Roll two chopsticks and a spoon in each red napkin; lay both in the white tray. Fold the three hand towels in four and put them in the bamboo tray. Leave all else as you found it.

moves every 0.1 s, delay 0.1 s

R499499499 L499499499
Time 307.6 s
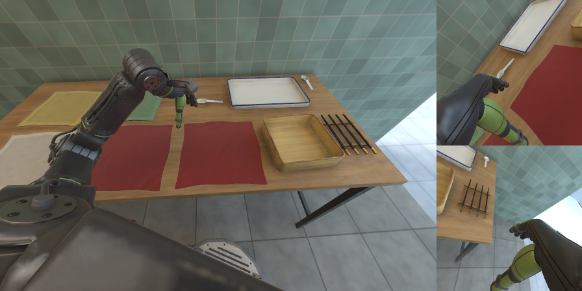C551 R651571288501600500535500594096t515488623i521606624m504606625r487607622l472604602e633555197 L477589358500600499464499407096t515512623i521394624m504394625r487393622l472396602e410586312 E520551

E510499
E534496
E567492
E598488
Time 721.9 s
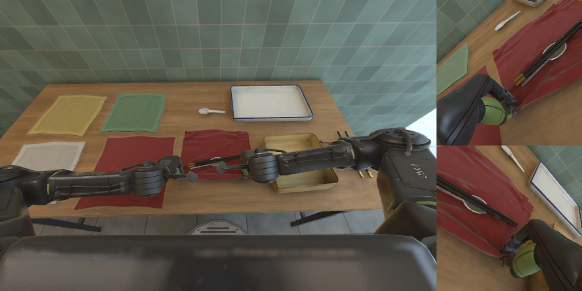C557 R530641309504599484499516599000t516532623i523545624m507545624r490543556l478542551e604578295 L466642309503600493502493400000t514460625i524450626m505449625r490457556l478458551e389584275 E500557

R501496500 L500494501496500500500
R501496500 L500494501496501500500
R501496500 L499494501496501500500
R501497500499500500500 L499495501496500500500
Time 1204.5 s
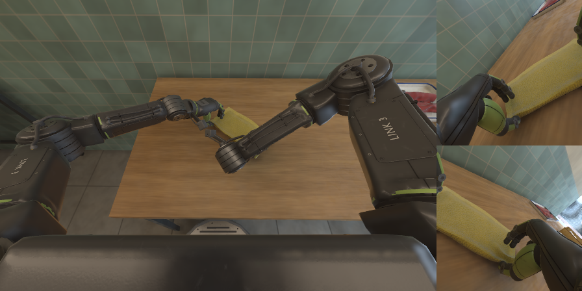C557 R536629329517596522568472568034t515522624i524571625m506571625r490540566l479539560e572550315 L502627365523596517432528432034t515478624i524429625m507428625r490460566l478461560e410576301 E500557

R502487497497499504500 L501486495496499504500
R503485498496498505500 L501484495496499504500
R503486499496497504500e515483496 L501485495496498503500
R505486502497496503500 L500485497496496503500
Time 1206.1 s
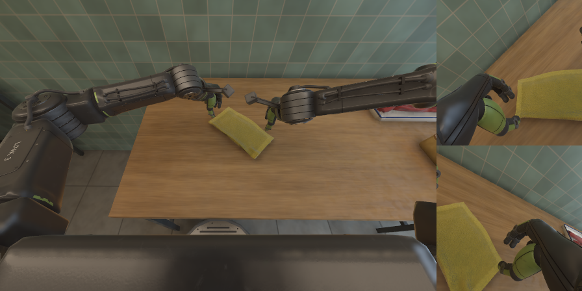C557 R549609343493600506528497596034t515522624i524571625m506571625r490540566l479539560e610530293 L501607360509600501472504404034t515478624i524429625m507428625r490460566l478461560e416564308 E500557

R505494511498489501500e510500490 L501493491498489500500
R504494511499489501500 L500494490498489499500
R503495511499489501500 L500495490498489499500
R501496510499490501500 L500496491499490499500
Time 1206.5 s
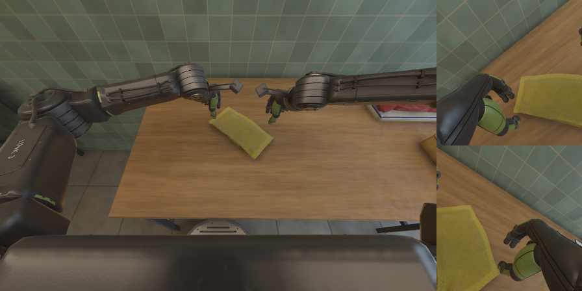C557 R551607348491600502511499599034t515522624i524571625m506571625r490540566l479539560e615531289 L501604356510600500489501401034t515478624i524429625m507428625r490460566l478461560e418563309 E500557

R501496508499491501500 L501497492499491499500
R500497505 L500498494
hold
L499499499
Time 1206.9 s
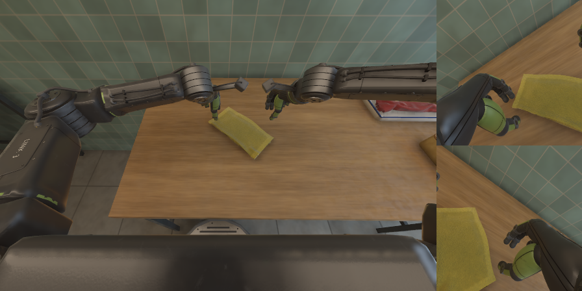C557 R551606352489599500501500600034t515522624i524571625m506571625r490540566l479539560e616531287 L501604353511599500499500400034t515478624i524429625m507428625r490460566l478461560e420564310 E500557

hold
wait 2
R499499498 L498499499
R498499498500499500500
R498499499
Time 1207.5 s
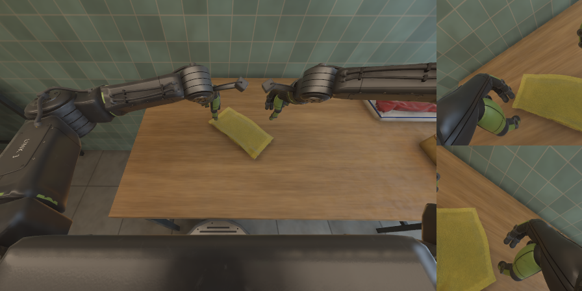C557 R551606351489599500501500600034t515522624i524571625m506571625r490540566l479539560e616531287 L501604353511599500499500400034t515478624i524429625m507428625r490460566l478461560e420564310 E500557

hold
R499499499
hold
R498499501500498500500t500492500i500508500m500508500 L500499497500498500500t500508500i500492500m500492500
R497500505500495502500 L501500494500494498500
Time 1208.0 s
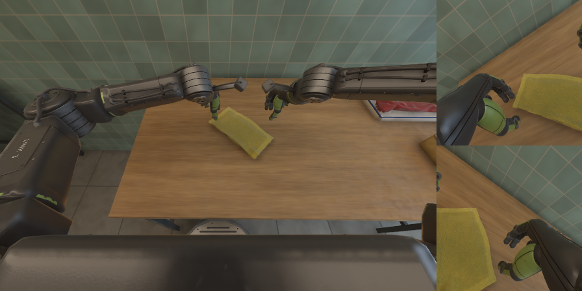C557 R551606352489599500500500600034t515522624i524571625m506571625r490540566l479539560e616531287 L501604353511599500499500400034t515478624i524429625m507428625r490460566l478461560e420564310 E500557

R496501508500493503500 L503501492501492497500
R495501509500491503500i500502500 L504502492501491497500
R494502509499490503500 L504503492501490496500e507505501
R493504509499489504500 L505504492501489496500e508504502
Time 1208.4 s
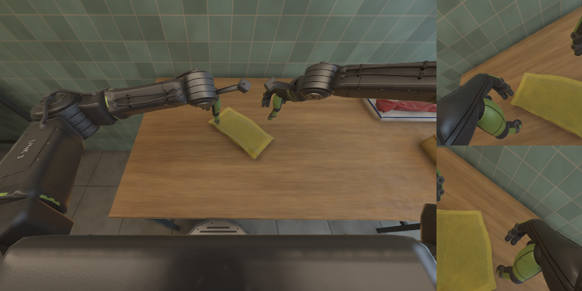C557 R549606355485599498490500600049t515515624i524579625m506579625r490540566l479539560e616532288 L503604351514599502510500401050t515485624i524421625m507420625r490460566l478461560e422566310 E500557

R492505509499489504500e498510505 L505505492501489496500
R492506508499489504500e498514506 L506506493501489496500
R492506506500488504500e497510506 L507506494501488496500
R491507505500487504500 L508507495502488497500
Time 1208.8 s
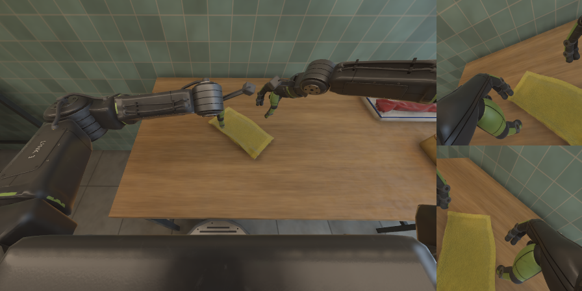C557 R546609360479598494472500596050t515515624i524579625m506579625r490540566l479539560e615537291 L506607348520598507529501404050t515485624i524421625m507420625r490460566l478461560e428570311 E500557

R490508503499488504500 L508508496502488497500
R489508501499488504500 L508509497502488497500
R489508499500488504500 L508510498502488497500
R489510499499487504500 L509511498502488497500
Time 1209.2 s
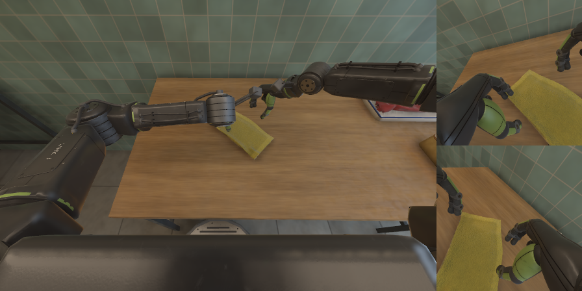C557 R543613361475596490457499590050t515515624i524579625m506579625r490540566l479539560e613540293 L509611347522597514544502410050t515485624i524421625m507420625r490460566l478461560e433573311 E500557

R488512499499487504500 L510512498502489497500
R488513498499488504500 L510513499503489497500
R488514499498489503500 L510514499503489498500
R488514499498490503500 L510513499502490498500
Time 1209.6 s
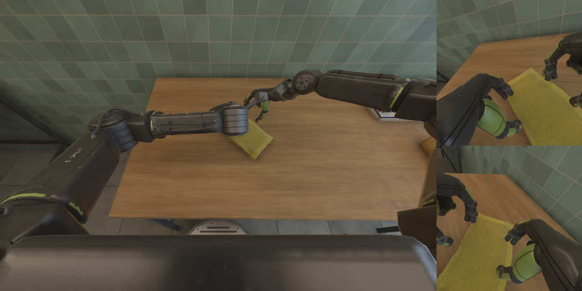C557 R538618361472595484441497581050t515515624i524579625m506579625r490540566l479539560e611550295 L514617347524595521559503420050t515485624i524421625m507420625r490460566l478461560e441579310 E500557

R488513499499490503500 L509513500502491498500e518507498
R489512499499491502500 L509513501503491498500
R492509498499493501500 L507509500502493499500
hold
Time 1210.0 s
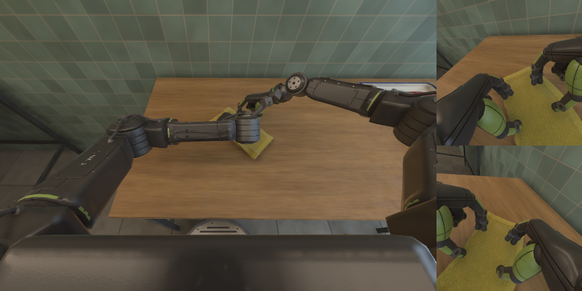C557 R533624361471593477430496571050t515515624i524579625m506579625r490540566l479539560e606559299 L518623348523593528571504430050t515485624i524421625m507420625r490460566l478461560e449583309 E500557

R499500499 L499499499
hold
hold
R499501499 L499502500
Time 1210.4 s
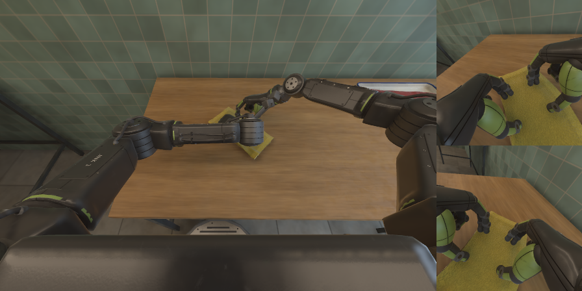C557 R533626361472593476428496569050t515515624i524579625m506579625r490540566l479539560e605560299 L519624348522593529573505432050t515485624i524421625m507420625r490460566l478461560e451584308 E500557

R499504499 L499505500
R499506499 L500506499
R499506499 L500506499
R499505499 L499506499
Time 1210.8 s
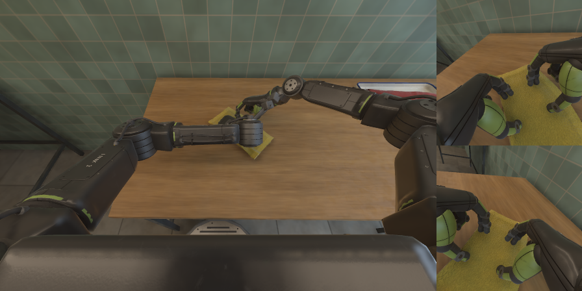C557 R533628361472593476428496569050t515515624i524579625m506579625r490540566l479539560e605561299 L519626348522593529573504432050t515485624i524421625m507420625r490460566l478461560e451585308 E500557

R499505499 L499506499
R499505499501500501500 L499505499500501500500
R499505499 L499505499
R499503499500500500500
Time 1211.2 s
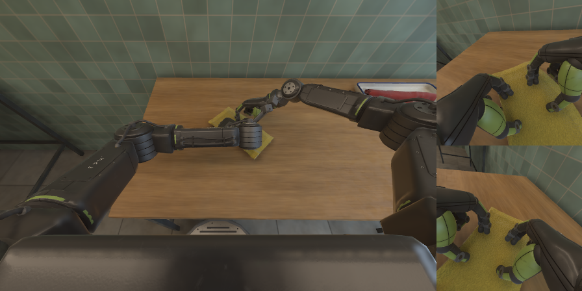C557 R533631361471593476428495569050t515515624i524579625m506579625r490540566l479539560e604564299 L519629348522593529572504431050t515485624i524421625m507420625r490460566l478461560e451586307 E500557

hold
L499500499
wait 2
R499500499 Lm499500501
R499501499 L499501500
R498502499m500501501 Lt499501501
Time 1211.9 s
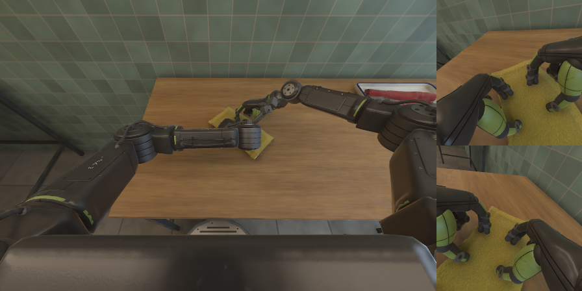C557 R533632361471593476428495569050t515514624i524579625m506579625r490540566l479539560e604564299 L519630348522593529572505431050t515485624i524421625m506420625r490460566l478461560e451586307 E500557

L500501499m500500501
L500502499500500499500
R499502498
hold
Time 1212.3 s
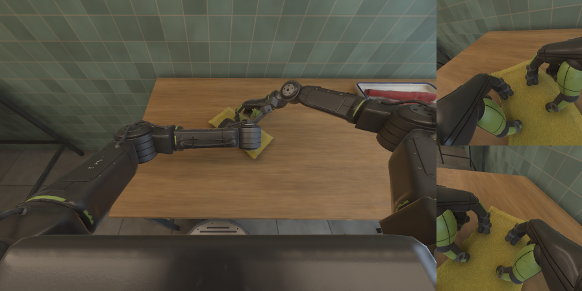C557 R532632362471593476428495569050t515514624i524579625m506579625r490540566l479539560e604565300 L519630349522593530572505431050t515485625i524421625m506421626r490460566l478461560e451586307 E500557

L500502500500500500500t500501499
hold
Rm499502501 Lm500499500
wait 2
Rt500505500i500495500m500495500 Lt500495500i500505500m500505500
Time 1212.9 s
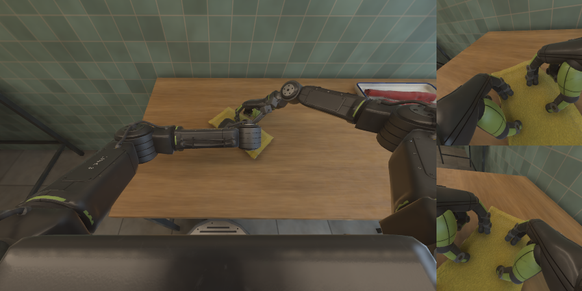C557 R532632362471593477428495569050t515514624i524579625m506579625r490540566l479539560e604565300 L519630349522593530572505431050t515486624i524421625m506421625r490460566l479461560e451587307 E500557

R499503498
Rt500505500i500495500m500495500 Li500505500
Rt499505500i500495500m500495500 L500502499t500496500i500504500m500505500
Ri500495500m500495500 Lt500496500i500504500
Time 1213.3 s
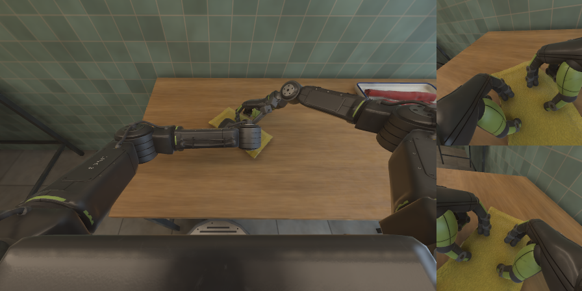C557 R532632362471593477428495569042t516518625i524573625m506575625r490540566l479539560e604565300 L520630349522593530572505431042t515483624i524426625m506424625r490460566l478461560e451586307 E500557

Rt499505500i500495500m500495500 Li500504500m500504500
Rt499505500i500495500m500495500 Lt499496500i500504500m500504500
R499503498t499505500i500495500m500495500 Lt499496500i500504500m500504500
Rt499506499i500495500m500495500 Lt499496500i500504500m499504500
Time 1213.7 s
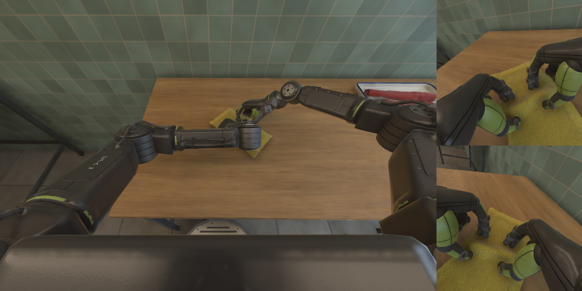C557 R532632362471593477428495569032t516522625i524567625m507570625r490540566l479539560e604565300 L520630349522593530572505431035t516479624i524432625m507428625r490460566l478461560e451587307 E500557

Rt499506499i500495500m500495500 L499503499t500496500i500504500m499504501
Rt499506500i500495500m499495500 Lt500495500i500504500
Ri500495500 Li500504500m500504500
Rt500504500i500495500m500496500 L500502498t499495500i500504500m500505500
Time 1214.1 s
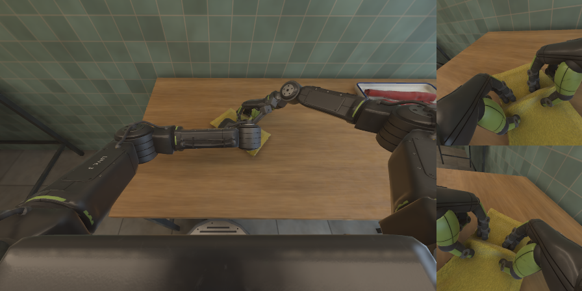C557 R532632362471593477428495569021t515528625i524561626m506565625r490540566l479539560e604565300 L520630349522593530572505431027t516475624i524437625m507431625r490460566l478461560e451587307 E500557

Rt500506500i500494500m500496501 Lt499495500i500505500
R500504498t500506500i500494500m500496501 L500503498t499495500i500505500m499505500
Rt499507499i500494499m500498500 Lt499494500i500505500m500505500
R500504497t499508499i499493499m500500499 Lt499494500i500506500m499500500
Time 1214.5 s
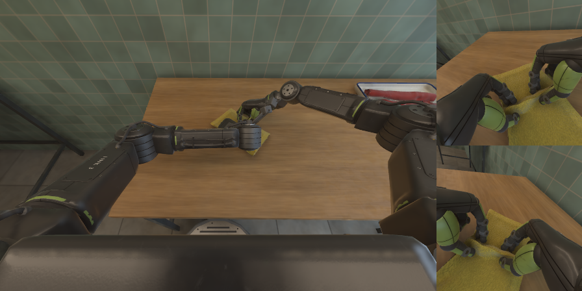C557 R532632362471593477428495569014t516531625i524555626m507563626r490540566l479539560e604565300 L520630349522593530572505431019t516472625i524442626m507434625r490460566l478461560e451587307 E500557

Rt499504499i499493499 Lt499493499i500506499m500499500
Rt499503499i499493498 Lt499492499i499507499
R500503498t500511497i498494497m499496499r500500499 L499502499t499492499i499507499
Rt501519494i497492496m499493498r500500497l500500498 Lt499497499m500499501
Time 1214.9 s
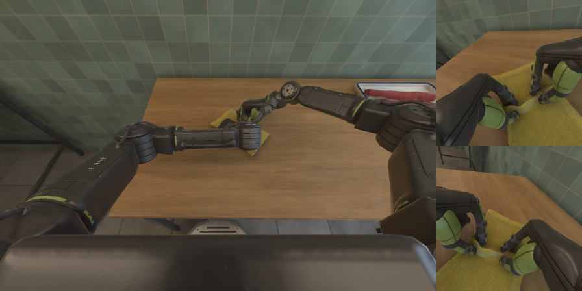C557 R532632362471593477428495569011t516531625i525551626m507564625r490540566l479539560e604565300 L520630349523593530572505431013t516468625i524446626m507434625r490460566l478461560e451587307 E500557

Rt502525491i497490496m499490497 L499503499t499496499
Rr500500497l501500497 Lt500488497i498506498m499503500r500500499l500500499
R500503498i497490496r500500497 Lt500480493i497509496m499506498r500500497l501500497
Rt501524492r500500497l501501497 L499502499t501476491i496511495m499509497
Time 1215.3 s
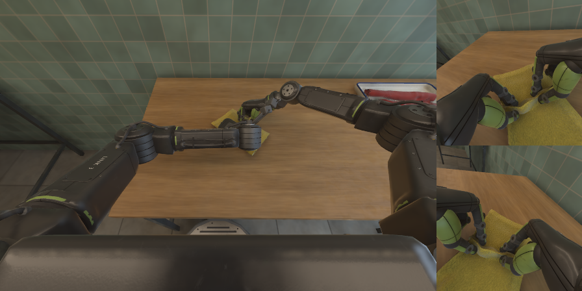C557 R532632362471593477428495569005t516533625i525549625m506557623r490540563l479539557e604565300 L520630349523593530572505431010t516466625i524448626m506435625r490460566l478461559e451587307 E500557

R500503498m500495499r500500497 Lt501477491i497512495r500500497l501499497
Ri496490496r500500497l500500498 Lr500500497
R500504498t501524491m500494498l500500498 L499503499r500500497l500500498
Ri496489496r500501497l500500498 Lr500500497l500500498
R500503498t501525491l500501498 Lr500500497l500500498
